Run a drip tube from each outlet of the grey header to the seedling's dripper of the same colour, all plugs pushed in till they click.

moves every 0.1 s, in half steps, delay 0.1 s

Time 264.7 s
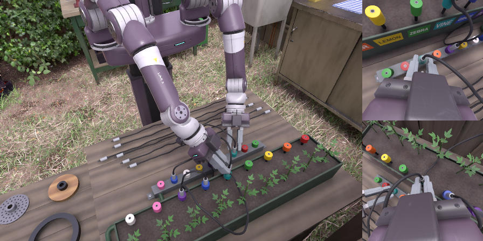C545 R526645339561574471457500410011e460556399 L539662369494573432400500509024e531557437

R497466503
R493462501
R483478499
R478500493
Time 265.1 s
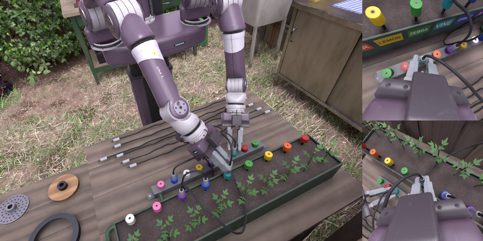C545 R525640339562573470457499410011e459552399 L539662370494573432400500509024e531557437

R477510489
R479512492
R486510496
R493508501
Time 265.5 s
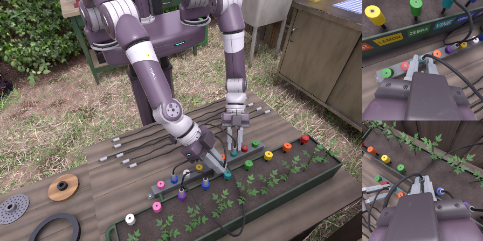C545 R521642336562573471457500410011e457553398 L539662369494573432400500509024e531558437

R497504503
hold
hold
hold
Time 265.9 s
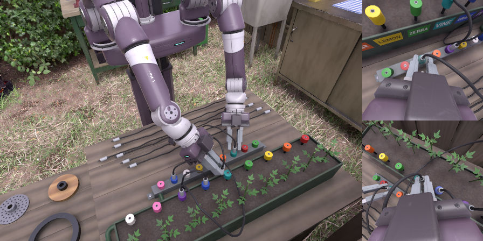C545 R520643336562573470457500410011e457554397 L539662370494573432400500509024e531558437

hold
hold
hold
hold
